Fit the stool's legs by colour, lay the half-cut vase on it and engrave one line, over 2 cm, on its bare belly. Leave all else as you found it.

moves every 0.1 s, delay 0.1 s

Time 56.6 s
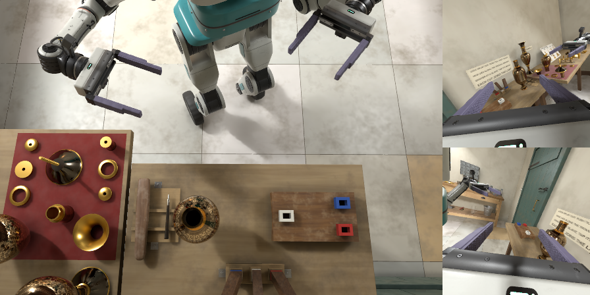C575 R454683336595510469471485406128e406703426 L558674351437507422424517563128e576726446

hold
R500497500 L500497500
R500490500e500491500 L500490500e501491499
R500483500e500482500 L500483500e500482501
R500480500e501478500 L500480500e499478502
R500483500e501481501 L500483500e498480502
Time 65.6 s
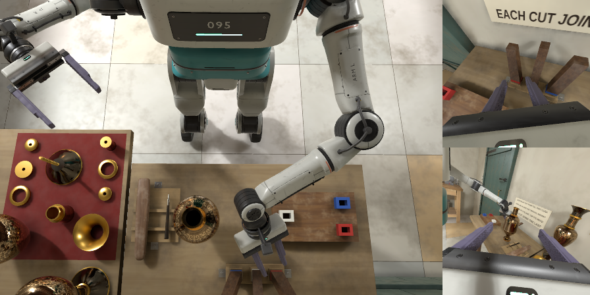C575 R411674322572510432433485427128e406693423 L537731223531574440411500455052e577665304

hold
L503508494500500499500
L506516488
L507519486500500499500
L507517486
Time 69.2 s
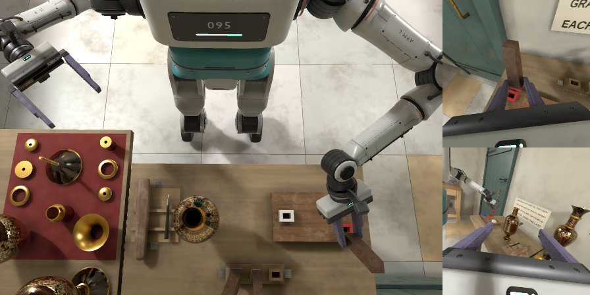C575 R411674322572510432433485427128e406693423 L592721245532570436410500455041e625653336

L507523507
L501515500
hold
hold
hold
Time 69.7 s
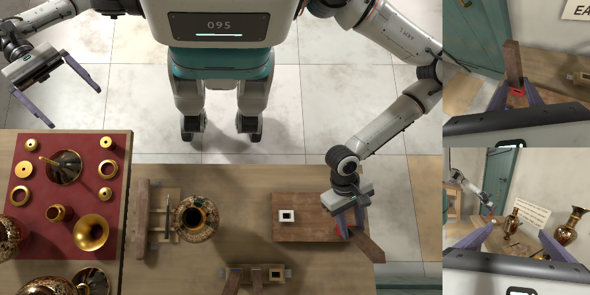C575 R411674322572510432433485427128e406693423 L594727247532571437411500455041e625655337

hold
L499503501500500501500
L499507501501500501500
L500511501
L500512500
L500512500
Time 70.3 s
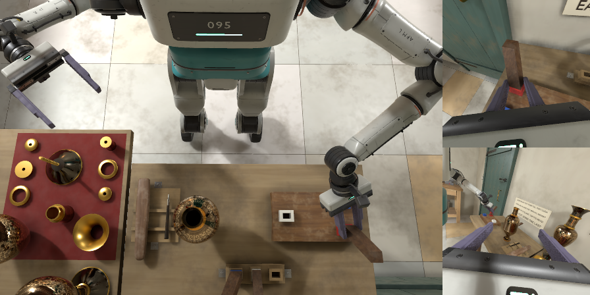C575 R411674322572510432433485427128e406693423 L594732247531571437411500455041e624656337

L499512500
L500511500
L500510501500500501500
L500512501
L500514501
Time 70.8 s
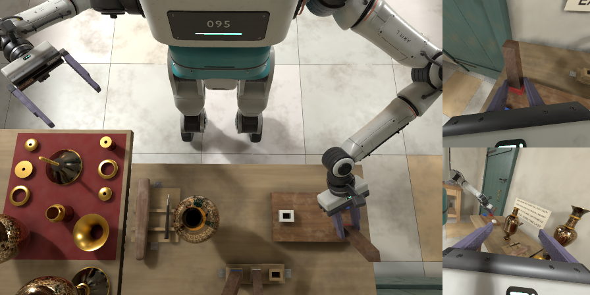C575 R411674322572510432433485427128e406693423 L594734247532570436411500455041e624658336

hold
hold
hold
L500508501
L500503501502500501516
L499502501
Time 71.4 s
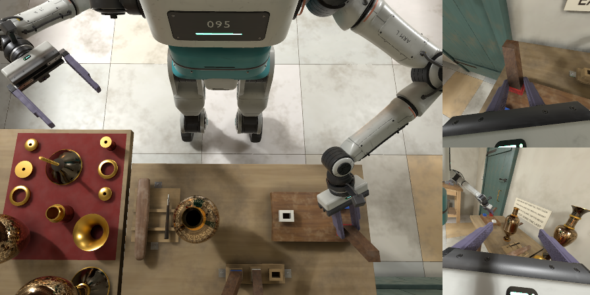C575 R411674322572510432433485427128e406693423 L594734247532570436411500455041e624658337

L499502500502500501500
hold
hold
L501499500
L500497501
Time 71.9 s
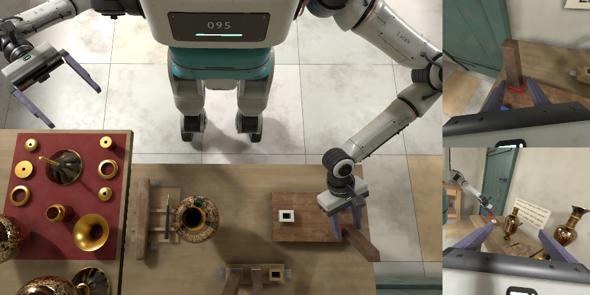C575 R411674322572510432433485427128e406693423 L593735247531571437410500455057e624658336

L498487504
L494475506500500500494
L482468502500502501500e501486496
L468467494501506501486e496487488
L456476484501509501500
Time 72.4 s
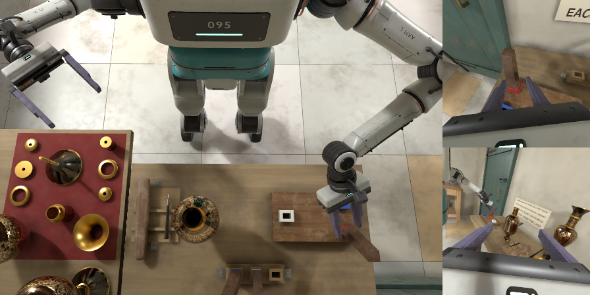C575 R411674322572510432433485427128e406693423 L588723248529572436409499458044e625654337

L449487477501510501497
L446494475501511501500
L445497476501512501500
L444500478500512501500e471504472
L443503479499512500500e469503473
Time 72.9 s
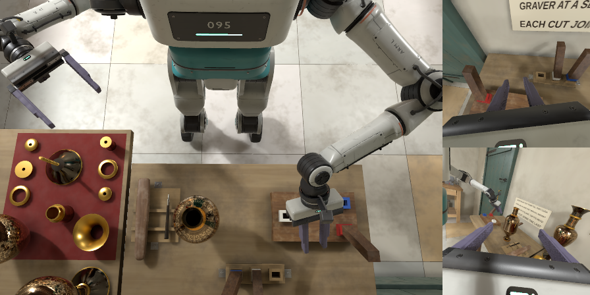C575 R411674322572510432433485427128e406693423 L556718235513573433402498479040e610655319

L443507481499512499500e466507475
L444510483498511499500e465508478
L449515484498511499500
L456519485498509499500
L474523488499506500500
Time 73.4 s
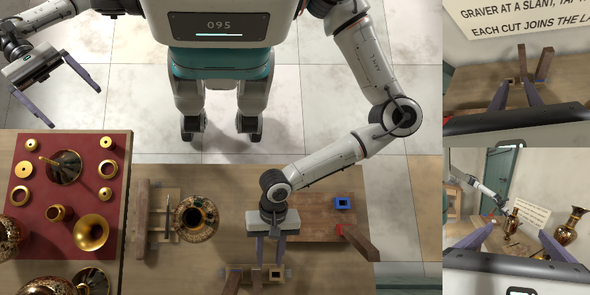C575 R411674322572510432433485427128e406693423 L527725225501571430400500499040e591660308

L491523492
L500514496
L501505499
hold
hold
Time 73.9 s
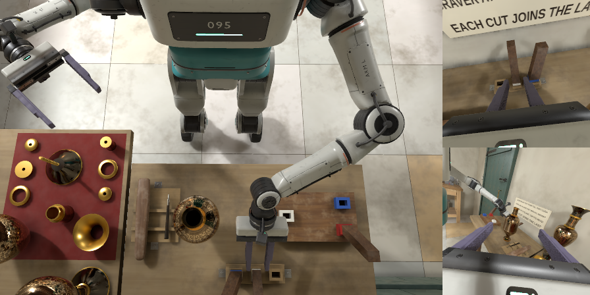C575 R411674322572510432433485427128e406693423 L525731223499571430400500501040e588664307

hold
hold
L501507492
L501515485
L500518483
L499517484
